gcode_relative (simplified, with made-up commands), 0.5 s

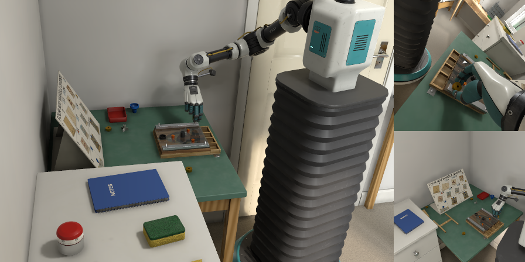R 321 -390 77, 1 1 -100, 24 97 1, 20, tips 14 29 124, 24 64 126, 6 63 126, -10 42 59, -22 40 54. Base. Camera 1178 1113 978, -44 -76 -49, -88 47 6

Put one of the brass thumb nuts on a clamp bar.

G91 G1 X0.2 Y-0.2 Z-3.9 A0.0 B0.0 C0.0 S4.8
